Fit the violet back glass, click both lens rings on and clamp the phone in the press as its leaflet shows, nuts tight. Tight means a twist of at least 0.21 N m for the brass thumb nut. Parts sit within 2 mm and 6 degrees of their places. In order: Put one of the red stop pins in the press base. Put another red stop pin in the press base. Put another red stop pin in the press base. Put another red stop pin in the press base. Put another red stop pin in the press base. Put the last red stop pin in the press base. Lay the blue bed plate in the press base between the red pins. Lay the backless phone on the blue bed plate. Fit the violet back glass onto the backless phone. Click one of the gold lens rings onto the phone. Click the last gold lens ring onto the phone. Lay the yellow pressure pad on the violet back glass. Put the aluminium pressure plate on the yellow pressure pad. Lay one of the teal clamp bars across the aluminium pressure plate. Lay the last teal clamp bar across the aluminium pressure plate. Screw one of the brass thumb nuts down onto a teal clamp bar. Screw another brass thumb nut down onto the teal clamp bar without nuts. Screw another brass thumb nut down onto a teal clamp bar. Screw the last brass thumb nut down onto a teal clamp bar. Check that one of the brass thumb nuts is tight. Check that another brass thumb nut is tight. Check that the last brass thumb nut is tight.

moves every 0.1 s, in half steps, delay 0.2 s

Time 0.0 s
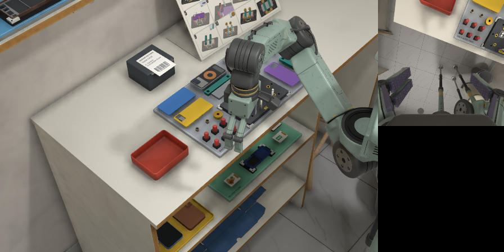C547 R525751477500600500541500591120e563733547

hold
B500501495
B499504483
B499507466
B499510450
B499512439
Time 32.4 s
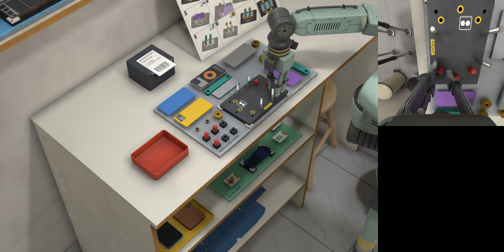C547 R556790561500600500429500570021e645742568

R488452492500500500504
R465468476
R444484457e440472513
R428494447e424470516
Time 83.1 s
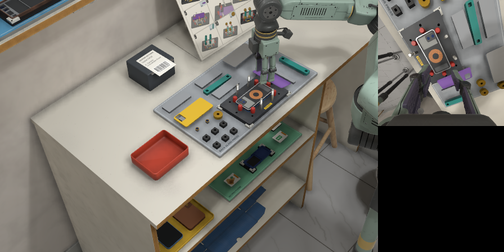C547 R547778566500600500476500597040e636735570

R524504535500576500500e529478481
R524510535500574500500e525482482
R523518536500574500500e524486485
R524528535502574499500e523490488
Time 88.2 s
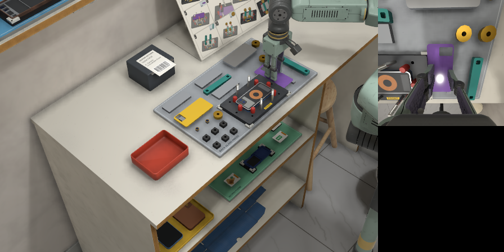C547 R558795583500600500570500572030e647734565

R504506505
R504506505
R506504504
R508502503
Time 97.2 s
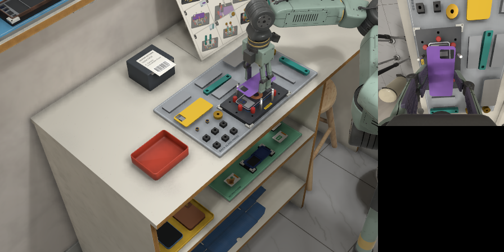C547 R540784557500600500429500571057e627740573

R500530500
hold
hold
R500500500
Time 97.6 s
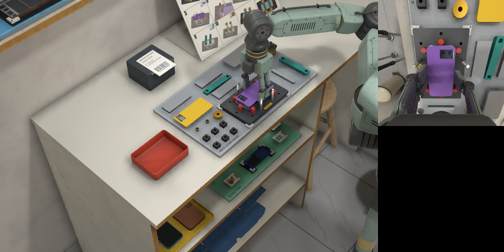C547 R540791556500600500428500570057e627744574

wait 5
R500502500
R500506500500498500500
R499508498
R499508498
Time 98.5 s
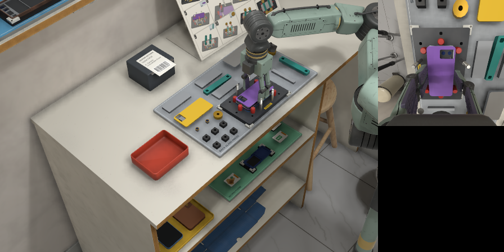C547 R540791556500600500428500570057e627744574

R500508500
R500508500
R500506500
R500504500
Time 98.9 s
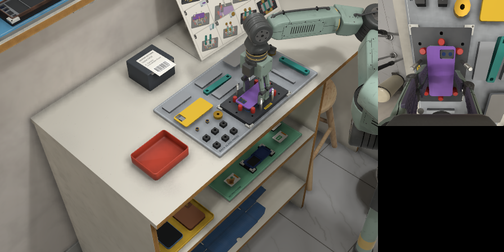C547 R540793556500600500428500569057e627745574

R500504500
hold
hold
R500500500
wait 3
R500500500500500500510
R500500500500500500507
hold
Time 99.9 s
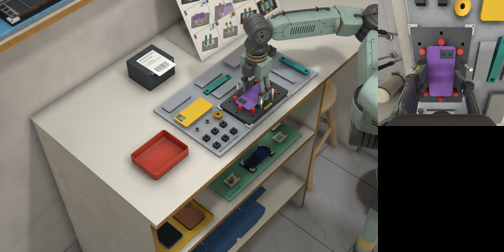C547 R540793556500600500428500569058e627745574

hold
R500494500
R500482500
R500464500
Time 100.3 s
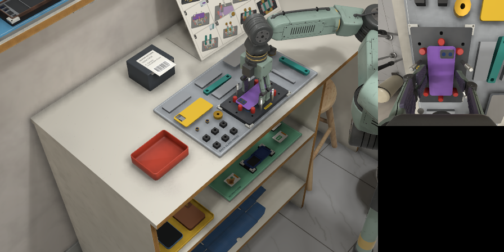C547 R540793556500600500428500569065e627745574

R500446500
R491444495500502500460e487468495
R465460481500510500460e462464497
R439480466500516500460e435468501
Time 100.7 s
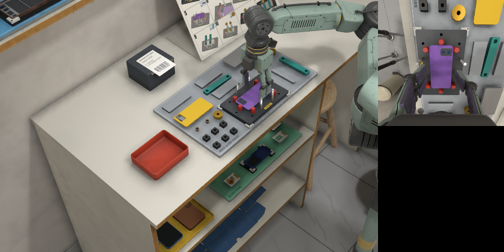C547 R539783556500600500428500570064e626741573

R421494454500522500460e415472501
R413502451500524500500e407478498
R409510448500526500500e400480492
R415518450500524500500e407486489
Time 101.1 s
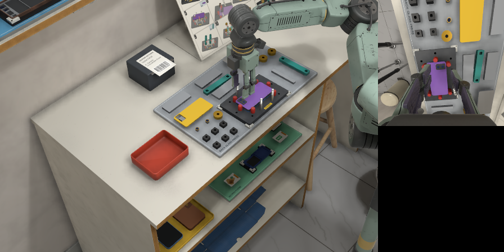C547 R524781547500600500439500579036e609735573

R416528450501524502500e411494487
R429536457501520502500e426502487
R448544471499514503500
R469542485499508503500
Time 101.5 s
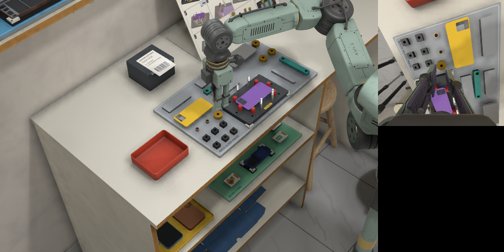C547 R507786537501600500453500588021e590733570

R489534494
R497522499
hold
R500504500
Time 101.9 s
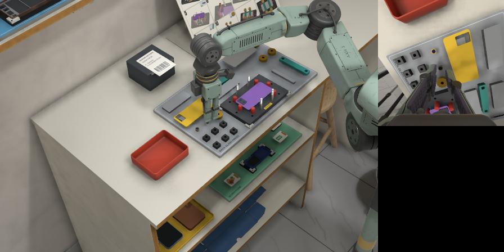C547 R503793535500600500457500590021e586736570

R500500500
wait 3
R500510500
R501518497
R501518497
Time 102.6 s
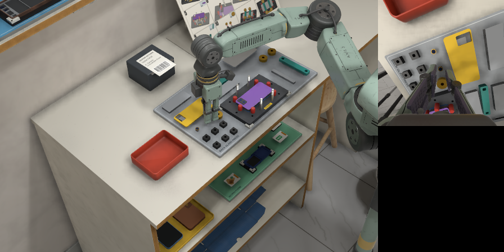C547 R503794535500600500456500590021e586737570

R500512500
R500506500
hold
hold
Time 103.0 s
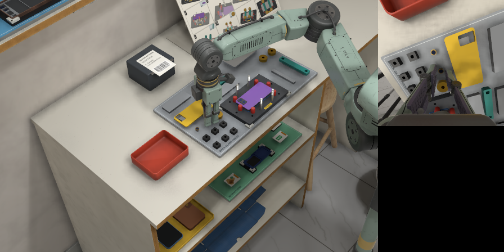C547 R503797535500600500456500590021e586738571

R500500500500500500488
hold
hold
hold
hold
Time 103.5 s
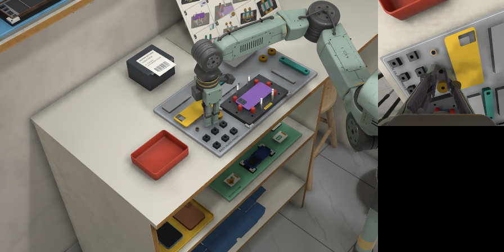C547 R503797535500600500456500590013e586738571

hold
hold
hold
R500486500
R503470501500498500500e505480496
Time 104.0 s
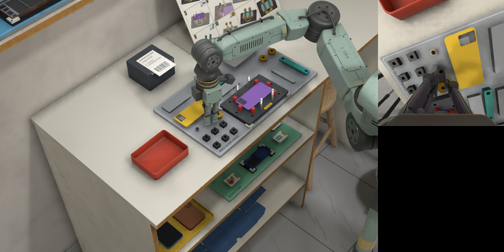C547 R503797535500600500456500590011e586738571

R517452508500490500500e521474497
R535446519500478500500
R559458535500460500500
R579476544500446500500e582512518
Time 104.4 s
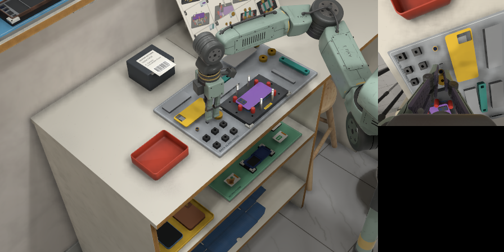C547 R505790536500600500452500588011e588735570

R590492550499440498500e593522518
R589498548499442498500e592530514
R575506541499450498500e578532509
R558512531501460497500e557528505
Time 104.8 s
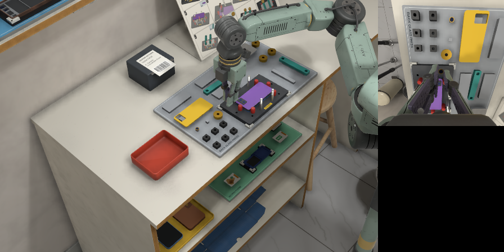C547 R524785546499600500420500560011e609739574

R532520518501478497500e532520503
R511520506
R500514500
R498504501500500500500
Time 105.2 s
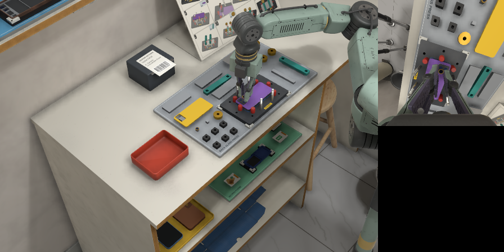C547 R532788551500600500410500544011e617743575

hold
R500500500
hold
hold
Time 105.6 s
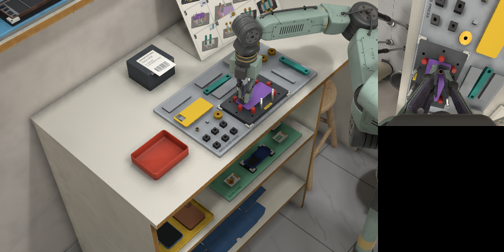C547 R531789551500600500410500544011e617744575

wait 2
R500504500
R499506498
R501508497
R502508499
R500508500
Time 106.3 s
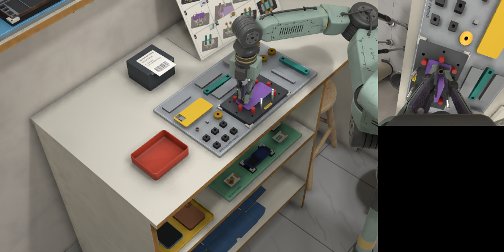C547 R531790550500600500410500544011e617744575

R500508500
R500508500
R500506500
hold
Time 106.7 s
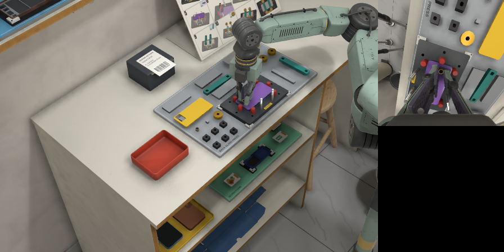C547 R532792550500600500410500544011e617745576

hold
R500500500500500500504
R500498500
R500494500
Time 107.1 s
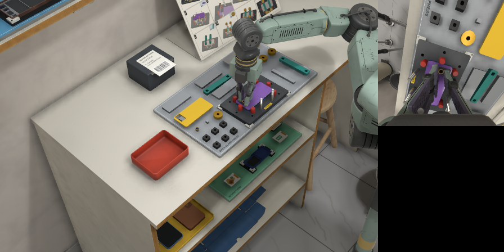C547 R532792550500600500410500544012e617745576

R500492500
R500494500
R500498500500500500485
hold
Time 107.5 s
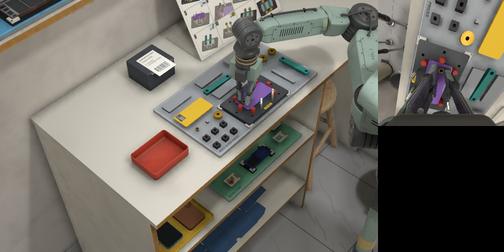C547 R532791550500600500410500544015e617745575

hold
R500502500
hold
R500504500
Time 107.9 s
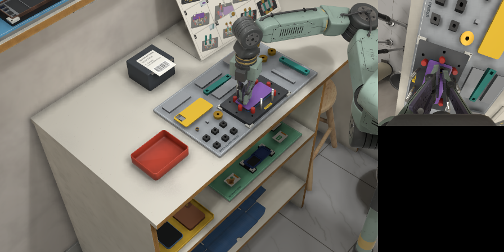C547 R531791550500600500410500544000e617745576

R500506500
R500510500
R500510500
R500514500
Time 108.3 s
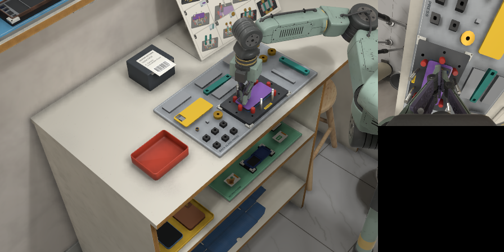C547 R532792550500600500410500544000e617745576

R500516500
R500516500
hold
hold
R500498500e499490498
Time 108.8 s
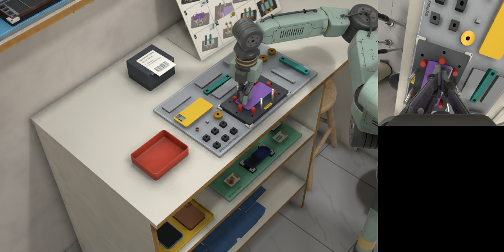C547 R531792550499600500410499545000e617746576

R497482497499496498514
R476476485500482500500
R452478466500464500500
R431490452500448500500e414496499
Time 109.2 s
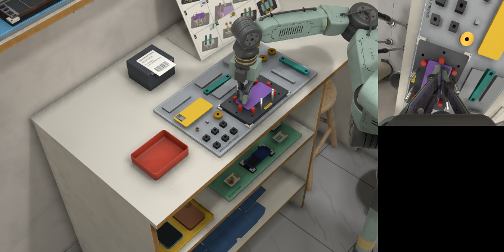C547 R530789549500600500408500540004e615744576

R418498444500438500500e401498494
R416500443500434500500e398500488
R413500442500432500500
R416500443501436502500
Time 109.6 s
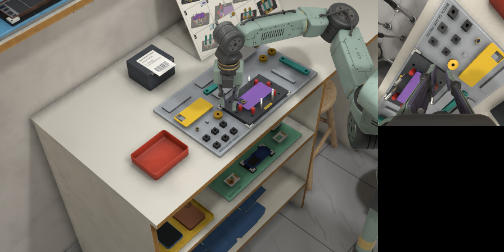C547 R514788538500600500400500498020e595744574

R418504444501438502500
R437514456501450502500e430508476
R454526470501464502500
R476528485499480503500
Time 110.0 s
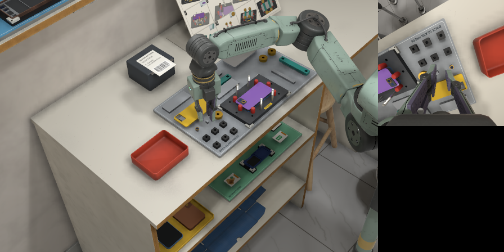C547 R498789527501600500410501457020e575746569

R491524495
R500512500
hold
hold
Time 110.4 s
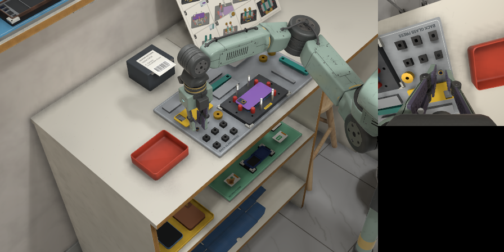C547 R495794525500600500414500449020e573748568

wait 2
R502510499
R501518497
R501518497
R502512499
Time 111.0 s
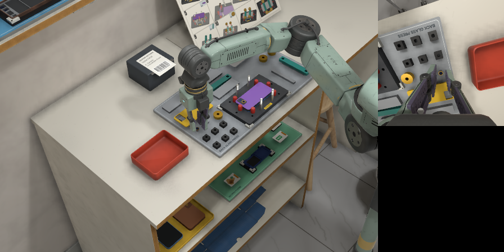C547 R495795525500600500414499449020e573749568

hold
R500502500
R500502500500500500489
hold
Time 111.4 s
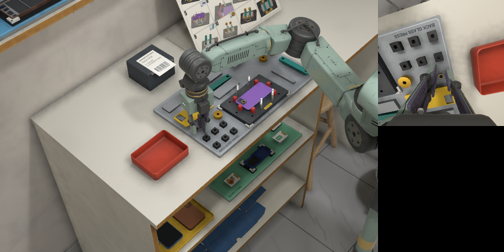C547 R495797525499600500414499449020e573750569

R500500500
hold
hold
hold
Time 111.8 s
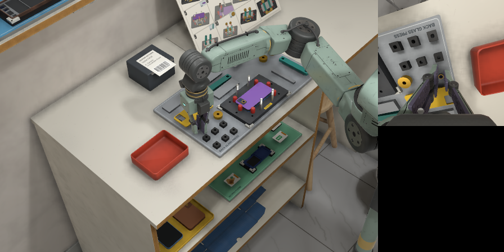C547 R495797525499600500414499449011e573750568

R500492500
R501482502
R510466507500498500500e509478500
R523454516500496500500e524468505
R546452534500492500500e555448511
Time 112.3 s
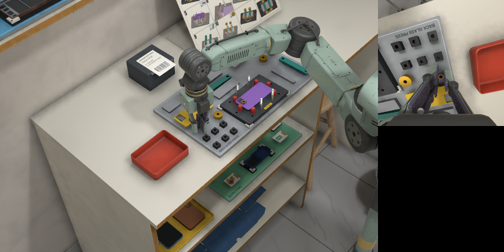C547 R495795525500600500414500449011e574748568

R569460552499488498500e583458520
R582478562499484498500e596486525
R588492566500482500500e603504524
R588500564500484500500e609488515
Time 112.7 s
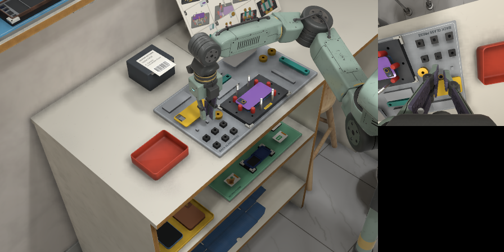C547 R506786533500600500418500443011e589741572

R585500563499484498500e606486508
R575506554501486497500e588502505
R555514541499490498500e563516503
R530518524499494498500
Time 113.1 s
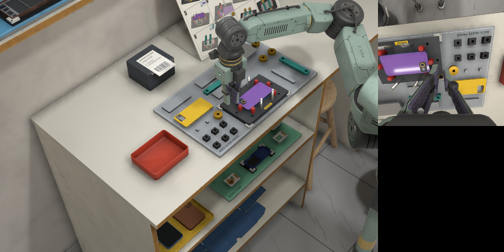C547 R524785546499600500425499434011e610741575

R512518508
R502514499
hold
hold
